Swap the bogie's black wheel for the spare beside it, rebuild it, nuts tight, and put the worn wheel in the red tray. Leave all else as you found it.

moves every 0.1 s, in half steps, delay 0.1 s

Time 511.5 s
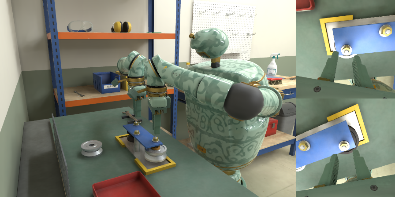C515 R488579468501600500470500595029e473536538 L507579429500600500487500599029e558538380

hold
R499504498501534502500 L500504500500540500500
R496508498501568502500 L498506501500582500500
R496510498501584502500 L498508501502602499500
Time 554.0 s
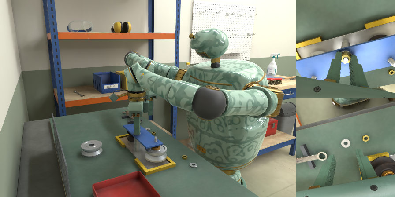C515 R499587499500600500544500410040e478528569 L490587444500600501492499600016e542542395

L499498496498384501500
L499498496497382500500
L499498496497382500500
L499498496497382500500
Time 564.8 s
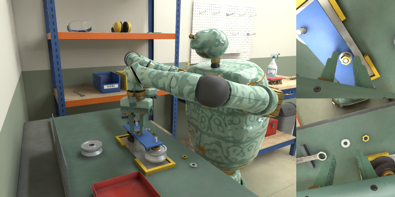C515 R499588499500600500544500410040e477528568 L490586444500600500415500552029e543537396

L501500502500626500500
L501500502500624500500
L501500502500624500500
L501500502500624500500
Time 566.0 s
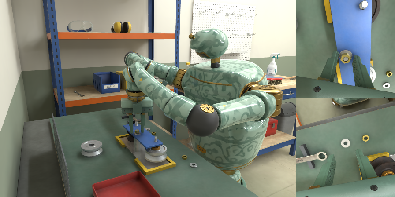C515 R499588499500600500544500410040e477528568 L490586444500600500600500503029e539558398

L503498500
hold
hold
hold
L501500502500450500471
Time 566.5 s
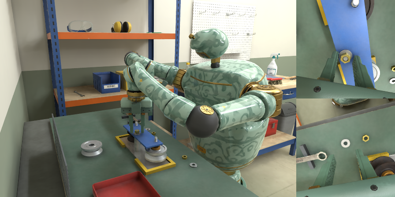C515 R499588499500600500544500410040e477528568 L490586444500600500600500501029e539558398

L501500502500400500500
L500498500500376500500
L502498499500374500500
L502498499497374500500e509454492
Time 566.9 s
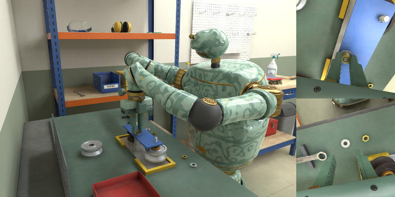C515 R499588499500600500544500410040e477528568 L490586444500600501570499571016e540549396

L500498500497376500500
L499498498500376500500
L499498498498374501500
L500498497497374500500
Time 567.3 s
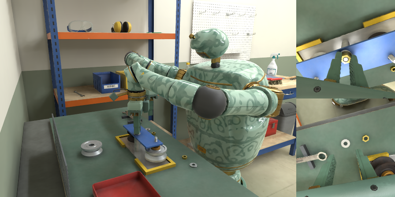C515 R499588499500600500544500410040e477528568 L490586444500600501488499599016e542540395

L499498496497376500500
L499498496497376500500
L499498496497374500500
L499498496497374500500
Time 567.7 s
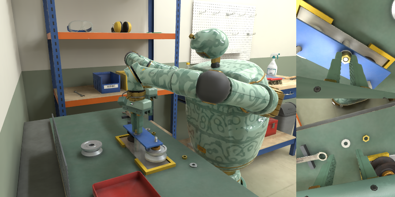C515 R499588499500600500544500410040e477528568 L490586445500600501415500552016e544530397

L501498494497376500500
L501498494497376500500
L501498494497374500500e513446525
L501498494497374500500
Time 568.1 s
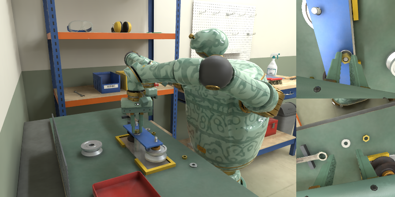C515 R499588499500600500544500410040e477528568 L490586445500600501406500466016e546520401

L502498493497376500500e510458525
L502498493497376500500e507478512
L502498493497392500513e500500500
L503498495499474498500
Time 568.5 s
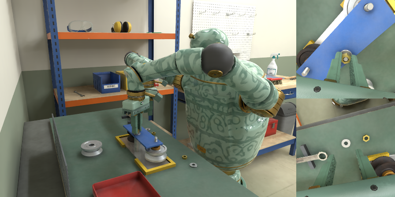C515 R499588499500600500544500410040e477528568 L489586444500600500464500407029e547515404

L503498500499566498500
L501498502499616498500
L501500502500624500500
L501500502500624500500
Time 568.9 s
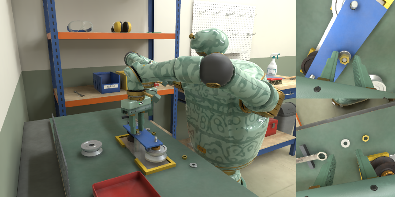C515 R499588499500600500544500410040e477528568 L490586444500600500416500446029e545524399

L501500502500626500500
L501500502500626500500
L501500502502624499500
L500500500500624500500
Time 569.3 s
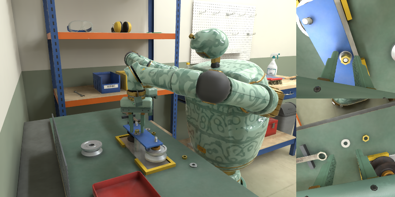C515 R499588499500600500544500410040e477528568 L490586444500600500405500532029e543535396

L500500500500624500500
L501500502500626500500
L501500502500626500500
L503500500500624500500
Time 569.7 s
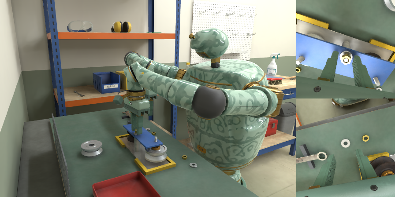C515 R499588499500600500544500410040e477528568 L490586444500600500467500594029e541545396

L503500500500624500500
L501498502500624500500
L501498502500624500500e495528507
L501500502500624500500e500510500
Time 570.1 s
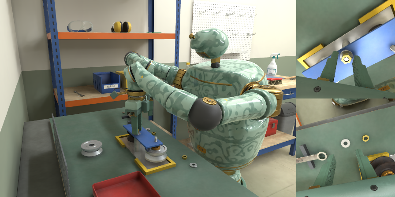C515 R499588499500600500544500410040e477528568 L490586444500600500552500585029e540553397

L501500502502626499500e500508500
L500500500502626499500
L500498500500608500471
L503500500500524500500
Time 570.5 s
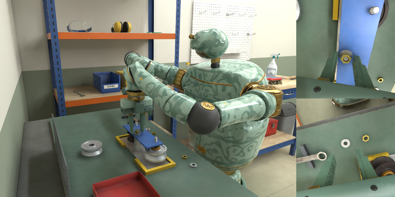C515 R499588499500600500544500410040e477528568 L490586444500600500599500516017e539557398

L503498500500434500500
L501498502500384500500
L500498500500374500500
L500498500499372498500
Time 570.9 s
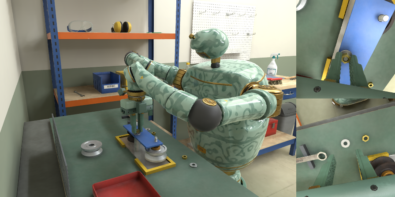C515 R499587498500600500544500410040e477528568 L490586444500600501570499571016e540550396

L500498500497374500500e511456494
L499498498497374500500
L499498498498374501500
L500498497498374501500
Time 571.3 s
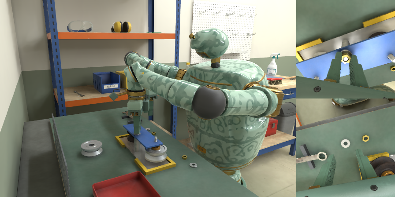C515 R499588499500600500544500410040e477528568 L490586444500600501488499599016e542540395

L499498496498374501500
L499498496497374500500
L499498496497374500500
L499498496497374500500
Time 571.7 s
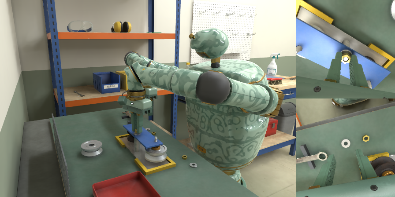C515 R499588499500600500544500410040e477528568 L490586445500600501415500553016e544530397

L501498494497374500500
L501498494497374500500e512444524
L501498494497374500500
L502498493497374500500
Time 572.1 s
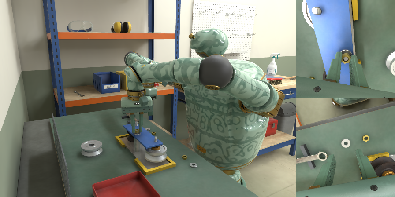C515 R499588499500600500544500410040e477528568 L490586445500600501406500466016e546520401

L502498493497374500500
L502498493497374500500e504478515
L502498493497382500500e501494504
L503498495499424498500
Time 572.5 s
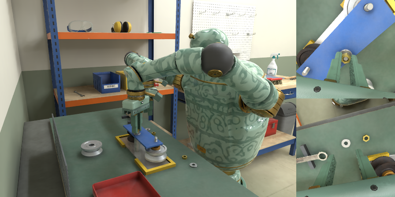C515 R499588499500600500544500410040e478528568 L489586445500600500466500406016e547515404

hold
hold
hold
L503498495499550498513
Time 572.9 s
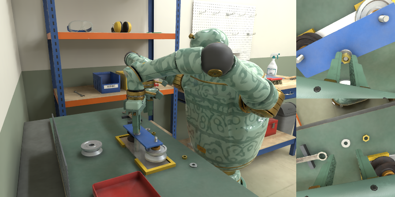C515 R499588499500600500544500410040e477528568 L489586445500600501479501402016e548515405

L503498495499600498500
L503498497500624500500
L501500502500626500500
L501500502500626500500
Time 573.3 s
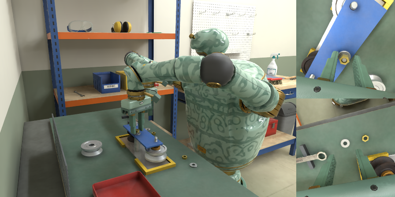C515 R499588498500600500544500410040e477528568 L490585444500600500416500446029e546524399

L500500500500624500500e492544484
L502500499500624500500
L501500502500626500500
L501500502500626500500
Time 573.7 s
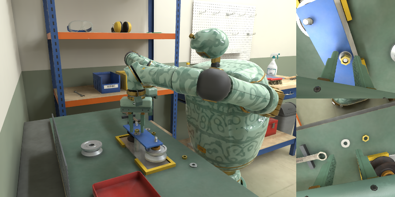C515 R499588499500600500544500410040e478528568 L490585444500600500405500532029e543534396

L501500502500624500500
L501500502500624500500
L501500502500624500500
L501500502500624500500
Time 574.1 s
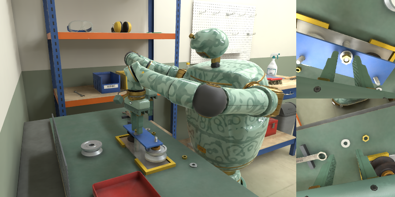C515 R499588499500600500544500410040e478528568 L490585444500600500466500594029e541544395

L501500502500626500500
L501500502502626499500
L503500500502624499500e492534509
L501498502500624500500e495518507
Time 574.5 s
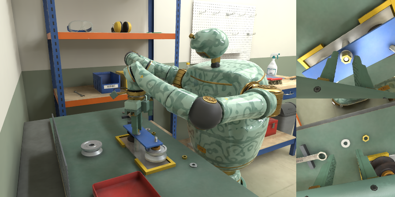C515 R499588499500600500544500410040e478528568 L490586444501600501553499585029e540552397

L501498502501624502500e498506501
L501500502500624500500
L502500499500608500471
L500500500500526500500
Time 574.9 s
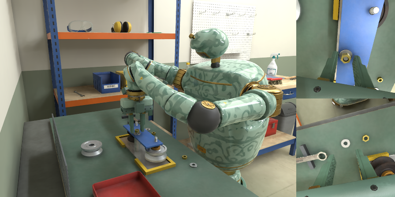C515 R499588499500600500544500410040e477528568 L490586444500600500599500516028e539556398

L500498500500436500500
L502498499500384500500
L502498499500374500500
L502498499497372500500
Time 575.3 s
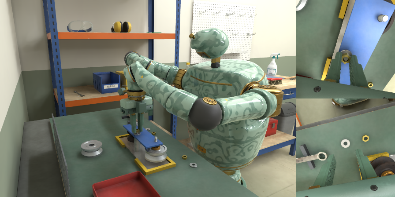C515 R499588499500600500544500410040e477528568 L490585444500600501571499571016e540549396

L500498500497372500500
L499498498497372500500
L500498497498374501500
L500498497498374501500
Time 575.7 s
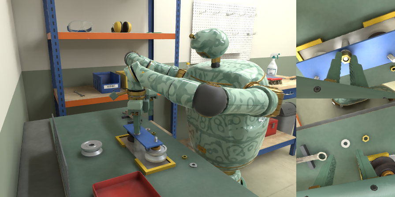C515 R499588499500600500544500410040e477528568 L490585444500600501488499599016e542539396

L500498497497374500500
L499498496499374498500
L499498496497374500500
L499498496497374500500
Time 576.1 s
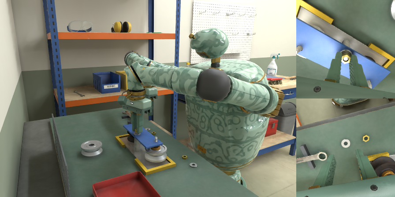C515 R499588499500600500544500410040e477528568 L490585445500600501415500553016e544529397

L501498494497374500500
L501498494497372500500
L501498494497372500500
L501498494497374500500
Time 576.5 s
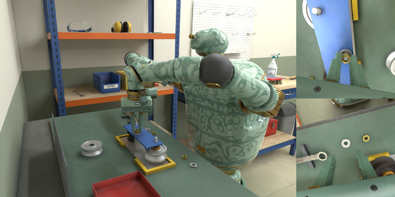C515 R499588499500600500544500410040e477528568 L490585445500600501406500467016e546519401

L502498493497374500500e509462524
L502498493497374500500e507478512
L502498493497382500500e501494504
L503494495497424500500
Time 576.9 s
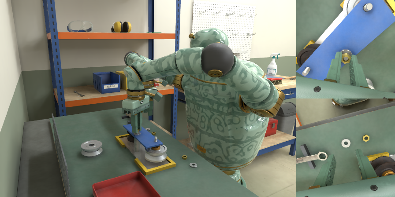C515 R499588499500600500544500410040e478528568 L489585444500600501465501406016e548515404

L502492496499468498500
hold
L502496496
hold
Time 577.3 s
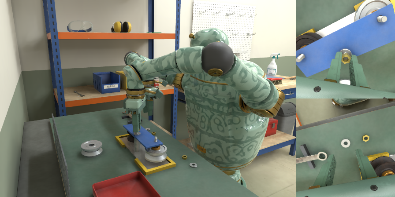C515 R499588499500600500544500410040e478528568 L489584444501600501479501402016e548514405

hold
R497492474 L511476488498504501500
R490484446 L524460475498506501500
R487478420 L546470452500514500500
R485478409 L562496434500520500500
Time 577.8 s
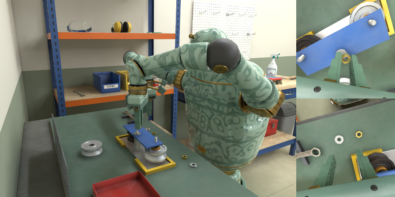C515 R497585489500600500544500410040e476526559 L494579439500600500474500403016e553511400

R483482403 L570508425500522500500
R483486403 L574514424499522498500
R481490402 L576522425500524497500
R481494402 L573534428500524497500
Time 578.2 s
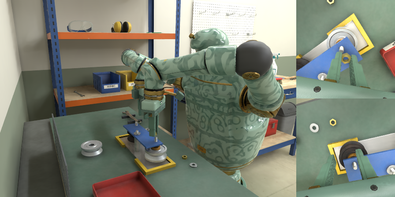C515 R494582469500600501544500410040e477523540 L509582424500600500459500409016e568515384

R480498400 L566550433499524498500
R480500403499498498500 L560562438499524498500
R482500414 L555566444500524500500
R485500432498500501500 L550566451500520500500
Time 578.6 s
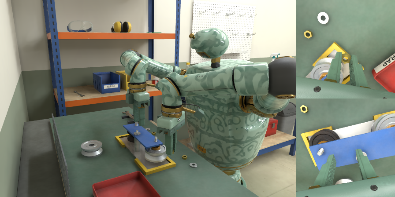C515 R490582449501600501545500411040e480524522 L522594411500600500444500417016e581525372

R494498461 L536562468500514500500
R499498486 L519554485
L505538496499502498500
L500524500
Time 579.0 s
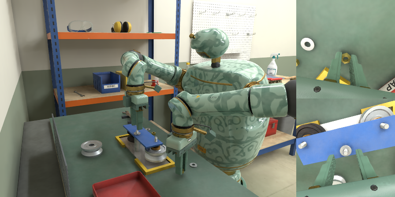C515 R489582444500600501544500410040e482524517 L526606406500600500439500421016e585533368

L500512500
hold
hold
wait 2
L501502502
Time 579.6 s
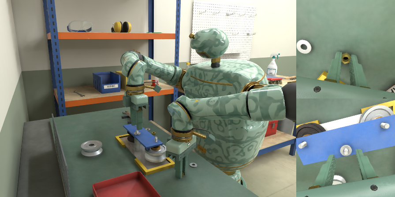C515 R489582444500600500544500410040e482525517 L526607406500600500439500421016e584534367

hold
hold
L500504500500500500513
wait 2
L500502500
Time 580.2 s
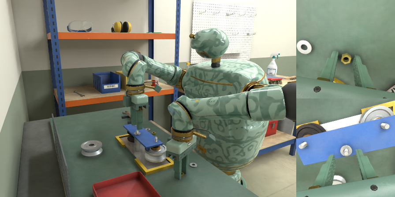C515 R489582444500600500544500410040e482524517 L527607406500600500439500421029e584534367

R500508500 L500490500500502500500
R503520500 L500466500
R503530500 L500444500500508500500
R503530500 L501432502500520500500
